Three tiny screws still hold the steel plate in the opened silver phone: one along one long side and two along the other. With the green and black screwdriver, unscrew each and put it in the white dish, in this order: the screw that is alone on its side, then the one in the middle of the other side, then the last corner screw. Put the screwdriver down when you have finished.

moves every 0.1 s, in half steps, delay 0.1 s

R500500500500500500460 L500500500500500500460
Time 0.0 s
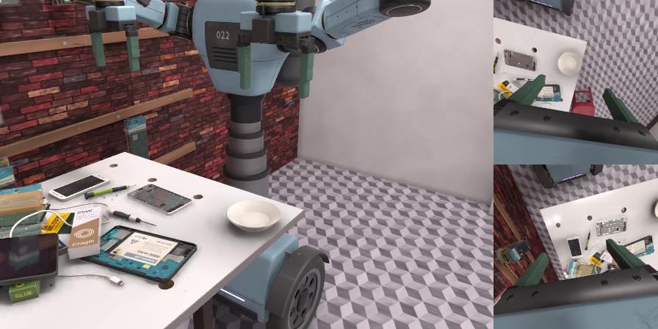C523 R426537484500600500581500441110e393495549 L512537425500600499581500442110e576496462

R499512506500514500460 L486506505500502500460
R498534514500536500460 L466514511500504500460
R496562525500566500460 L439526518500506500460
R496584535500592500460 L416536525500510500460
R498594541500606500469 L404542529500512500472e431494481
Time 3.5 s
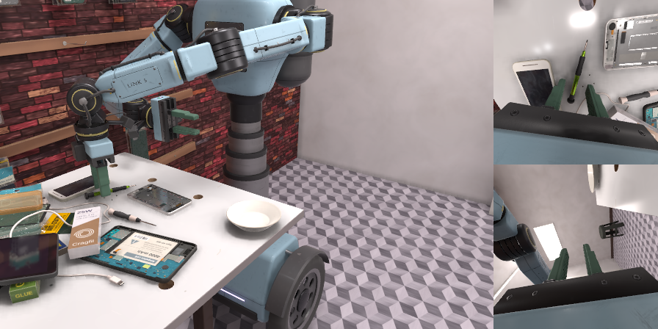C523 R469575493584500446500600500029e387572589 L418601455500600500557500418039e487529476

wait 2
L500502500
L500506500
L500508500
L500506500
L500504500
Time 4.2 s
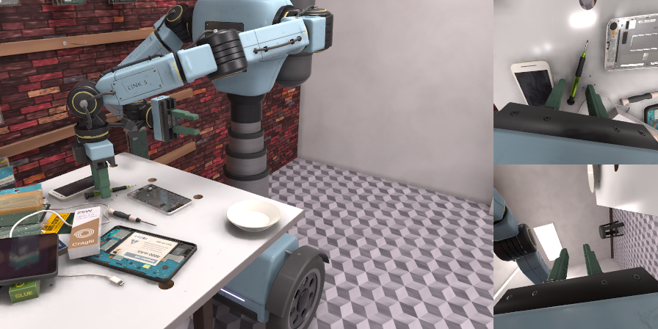C523 R469575493584500446500600500029e387572589 L418602455500600500557500418039e487530476

L500506500
L500506500
L500506500
L500506500
L500506500
L500500500
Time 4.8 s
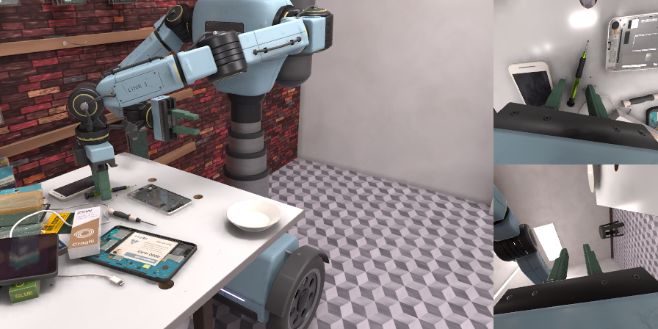C523 R469575494584500446500600500029e387572589 L418603455500600500557500418039e487531477

hold
hold
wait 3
L500498500500500500461
L498496501
L498496501
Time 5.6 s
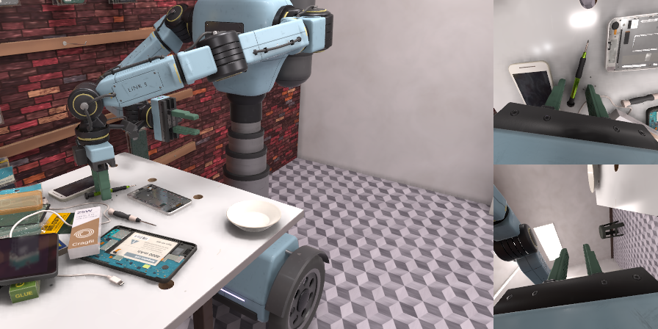C523 R469575493584500446500600500029e387572589 L418603455500600500557500418032e487531477

hold
hold
hold
hold
hold
L500484500
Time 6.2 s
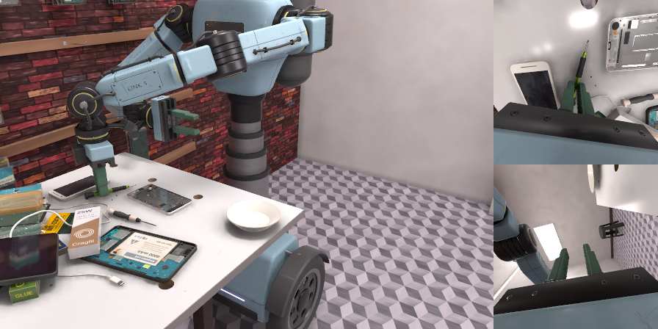C523 R469575493584500446500600500029e387572589 L417603455500600500557500418008e487530477

L500468500
L503450500
L512440503500498500500
L537442510500492500500
L565452521502484499500e571440442
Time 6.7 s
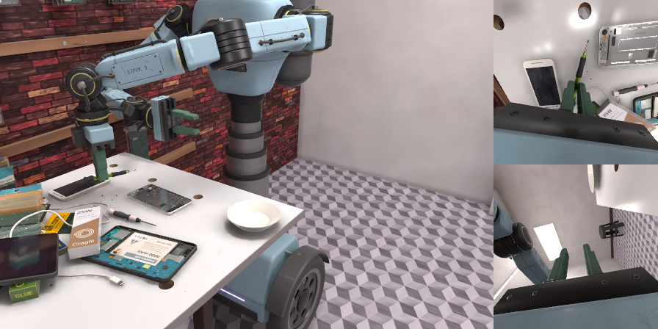C523 R469575493584500446500600500029e387572589 L419591456500600500558500418008e490524473

L589460529503478498500e589440442
L599464533503474498500e596446448
L606466536503472498500e599452456
L606466536503474498500e598454467
L606466536503474498500
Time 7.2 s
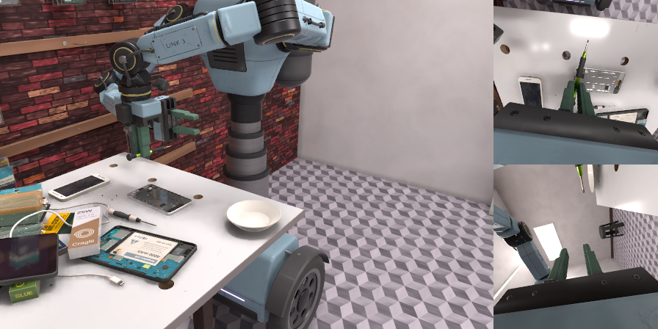C523 R469575493584500446500600500029e387572589 L444581463500600500574500433008e513509459

L603468538503474498500
L588480554503480498500
L568492572502490496500e543478498
L529500573502496496500e501484504
L492504563502498499500e470492507
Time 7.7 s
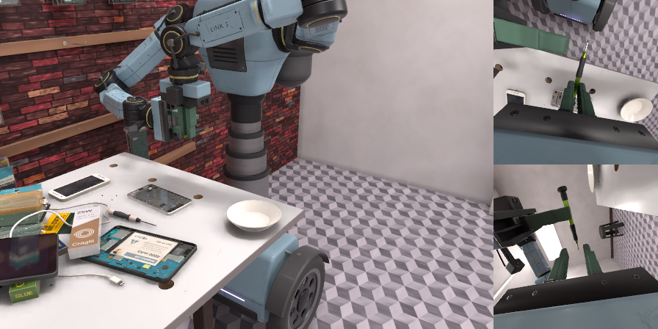C523 R469575493584500446500600500029e387572589 L466575478501600502584500445008e534500455

L470504547e454498509
L465502531e456498511
L472500519
L483500510
L491500504
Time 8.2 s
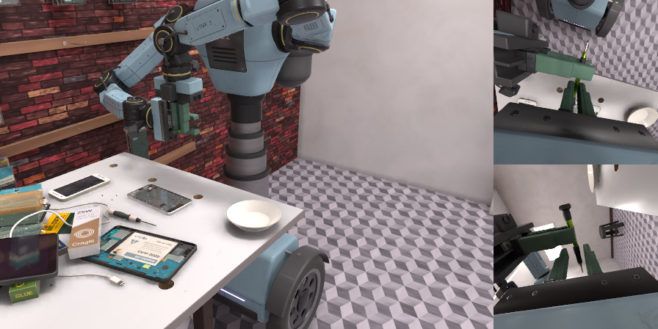C523 R469575493584500446500600500029e387572589 L460576487501600502584500446008e525499457

hold
hold
hold
R500500500500500500471
hold
hold
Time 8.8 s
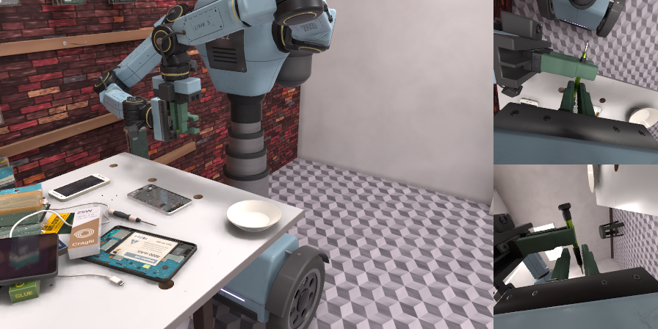C523 R469575493584500446500600500017e387572589 L459576487501600502584500446008e524499457

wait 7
R500496500
hold
hold
hold
L500500500
hold
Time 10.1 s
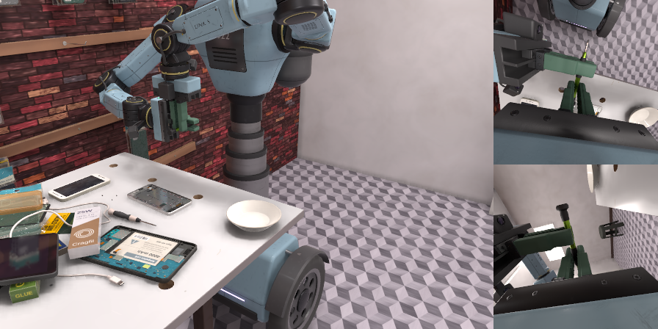C523 R469575493584500446500600501008e387572589 L459575487501600503584500446008e524499457

hold
hold
L500500500
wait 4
L500500500500500500522
hold
hold
